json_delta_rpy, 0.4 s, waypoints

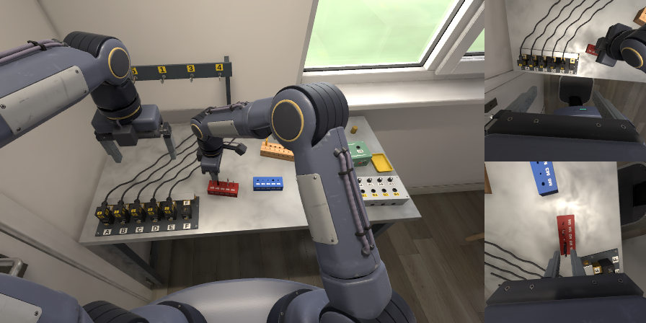R 507 46 95, 1 0 -100, -98 19 -1, 20. L 403 182 332, 0 0 -100, 0 -100 0, 110. Camera 48 -5 746, 61 -5 -79, -8 -100 0

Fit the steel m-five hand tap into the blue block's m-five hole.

{"right": {"position": {"x": 3.6, "y": 14.5, "z": 7.8}, "rotation": {"roll": -0.1, "pitch": 0.0, "yaw": 0.0}, "grip": 0.27}, "left": {"position": {"x": 0.1, "y": 0.4, "z": -0.1}, "rotation": {"roll": 0.0, "pitch": -0.1, "yaw": 0.0}}}
